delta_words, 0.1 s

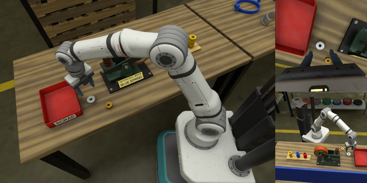R -277 641 471, 0 100 1, 67 0 74, 58. Base. Camera 741, -5 82 57, 100 6 0

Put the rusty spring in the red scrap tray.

R right 7 up 60 away 10 tipaway 0 B500500500
